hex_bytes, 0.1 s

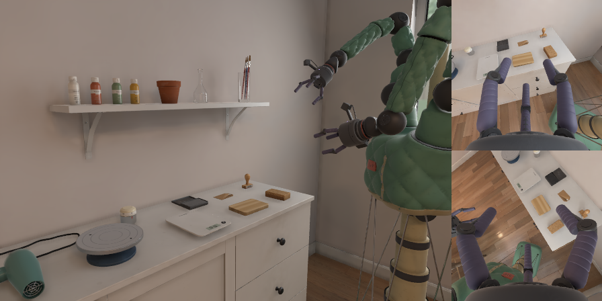R 348 -13 1364, -68 65 -33, -58 -21 79, 102. L 348 155 1071, -54 35 77, 70 -32 64, 62. Camera 726, 0 17 99, 100 0 0

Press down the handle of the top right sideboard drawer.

7AB78A8D581D7D57C10017057CB8BC81D8067C3646
